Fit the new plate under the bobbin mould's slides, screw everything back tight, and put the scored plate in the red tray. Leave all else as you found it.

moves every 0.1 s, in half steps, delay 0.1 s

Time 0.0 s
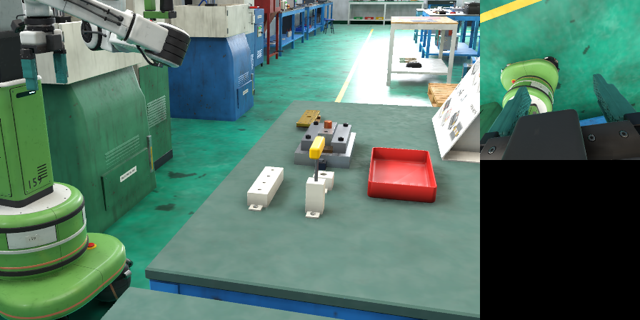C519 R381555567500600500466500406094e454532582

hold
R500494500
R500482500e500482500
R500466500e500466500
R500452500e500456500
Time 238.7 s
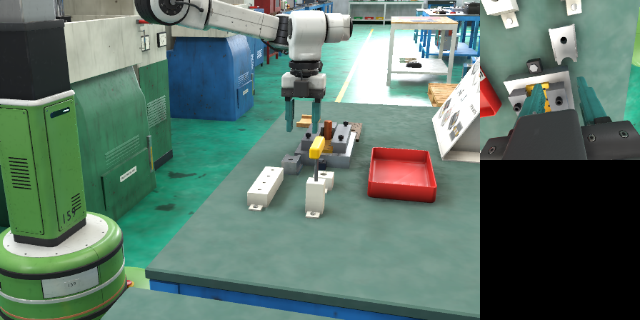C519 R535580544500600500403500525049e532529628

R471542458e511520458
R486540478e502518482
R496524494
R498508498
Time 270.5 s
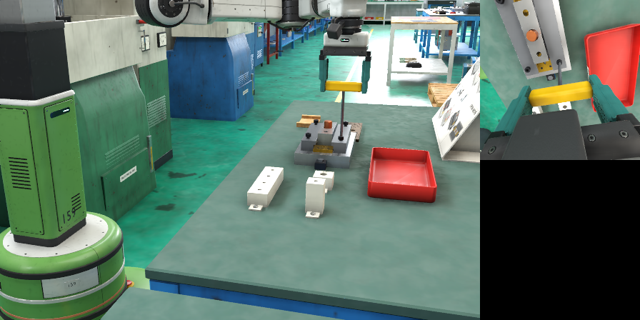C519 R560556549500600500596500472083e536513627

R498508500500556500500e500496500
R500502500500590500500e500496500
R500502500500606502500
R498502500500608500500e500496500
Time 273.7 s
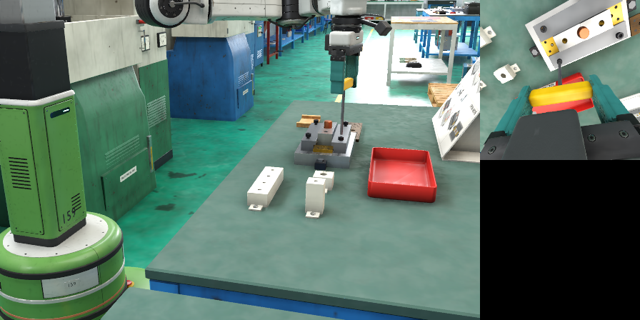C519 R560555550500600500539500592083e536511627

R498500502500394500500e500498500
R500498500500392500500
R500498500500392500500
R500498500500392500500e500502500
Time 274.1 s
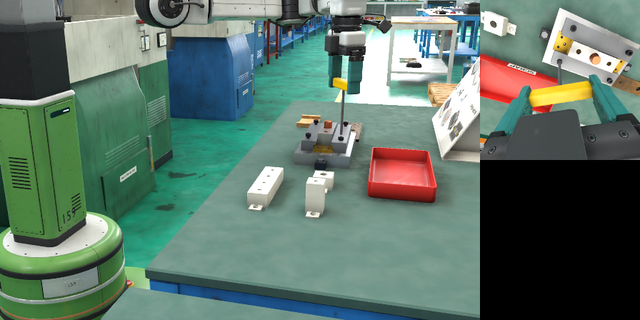C519 R560555550500600500460500592083e536511627

R498500500500392500500
R498500500500392500500
R498500500500392500500e500502500
R500498500500392500500
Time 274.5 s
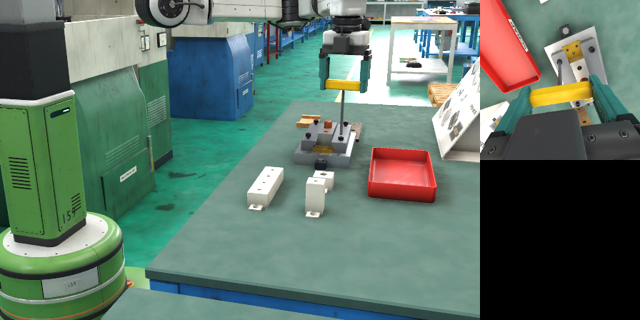C519 R560556550500600500406500535083e536513627

R500498500500392500500e500500500
R498498498500392500500e500488502
R498498500500394500500
R500498500500394500500e500498500
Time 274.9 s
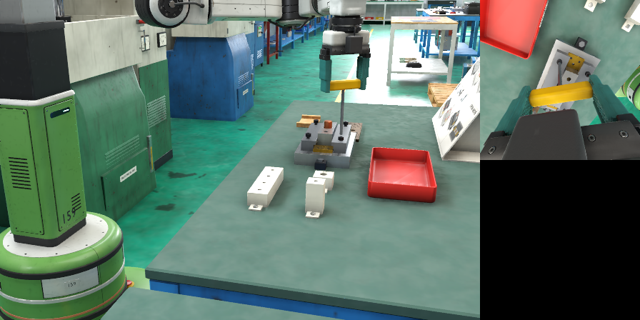C519 R560555550500600500410500456083e536512627

R500500500500392500500e500498500
R500500498500392500500
R500500500498392500500e500506498
R500498500498392500500
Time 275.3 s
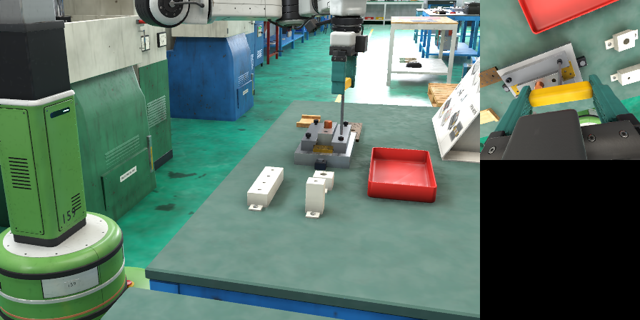C519 R560555550500600500469500405083e536512627

R498498500500392500500e500502500
R500500498500392500500
R500498500500392500500e500500500
R500498500500392500500
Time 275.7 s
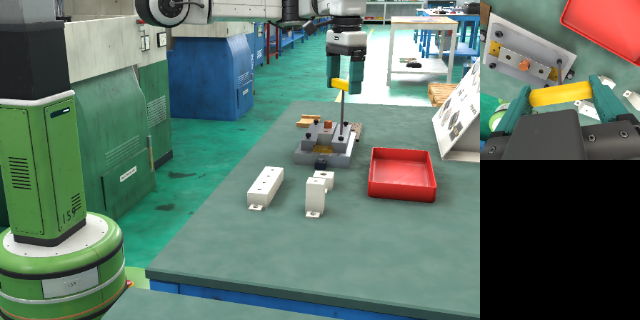C519 R560555549500600500547500412083e536513627

R500498500500392500500e500488502
R500500500500400500500e500484502
R500498500500436500500
hold
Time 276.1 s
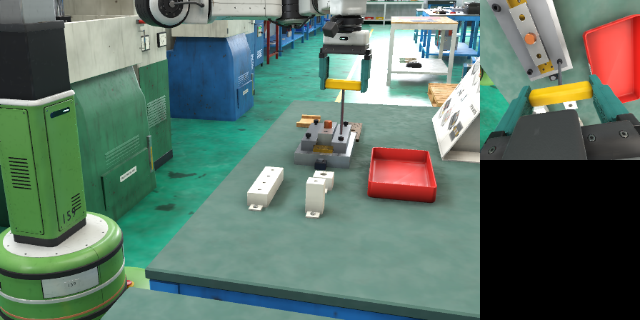C519 R560555550500600500592500462083e536511627

hold
hold
R500504500500500500500
R500510500
R500514502500508500500
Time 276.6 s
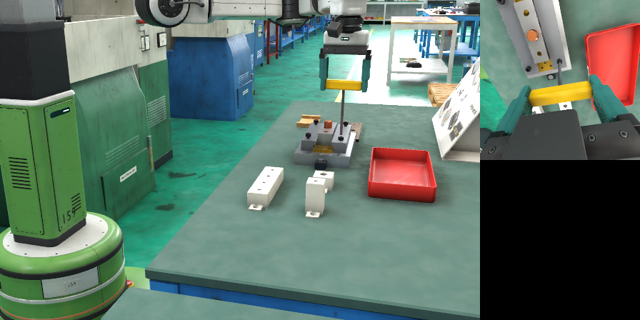C519 R560556549500600500596500471083e536511627

R500512502500522500500
R498506500500554500500
R498502500500588500500e500496500
R498502500500606500500
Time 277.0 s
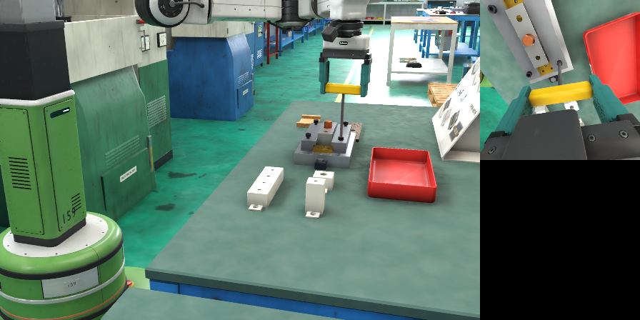C519 R560558550500600500588500453083e536513627

R500502500500610500500e500494502
R500502500500610500500
R500502500500610500500
R498502500500610500500
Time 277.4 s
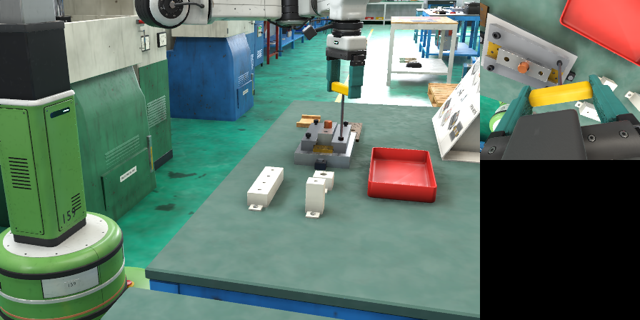C519 R560558550500600500528500404083e536512628

R500502500500610500500
R500502500500610500500
R500502500500610500500e500496500
R500502500500610500500
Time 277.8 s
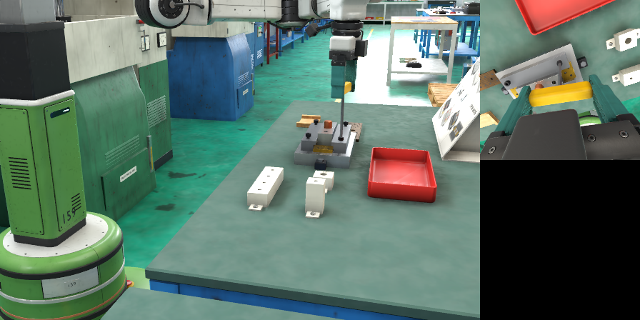C519 R560558550500600500449500414083e536513627

R500502500500608500500
R500502500500608500500e500498500
R500502500500610500500
R500502500500610500500
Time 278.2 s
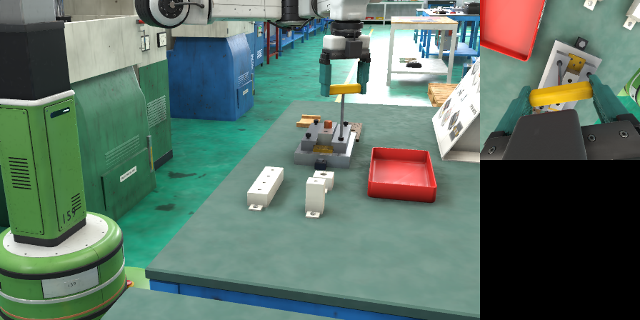C519 R560558550500600500402500478083e536512628

R500502500500608500500
R500502500500608500500
R500502500500608500500
R500502500500608500500
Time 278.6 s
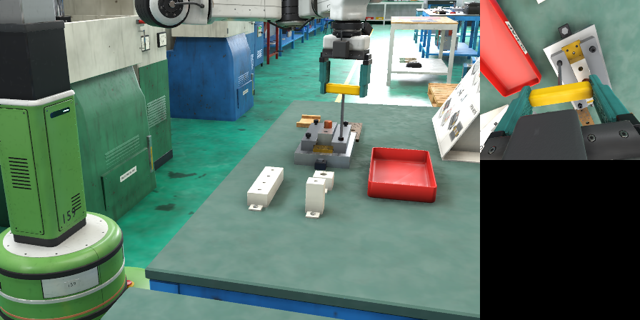C519 R560558550500600500417500556083e536513627

R500502500500610500500e500498500
R500502500500610500500
R500502500500608500500e500496500
R500502500500608500500
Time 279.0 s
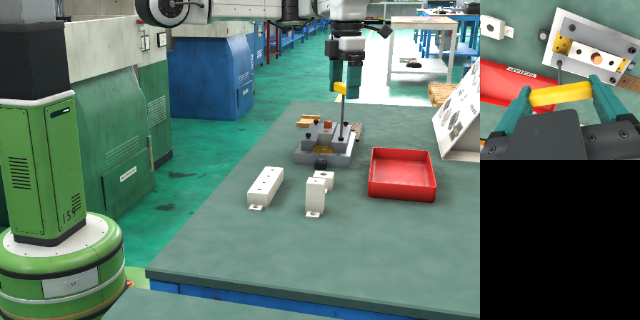C519 R560558550500600500475500597083e536512627

R500502500500610500500e500496500
R500502500500610500500
R500500500500598500500
R500492500500550500500
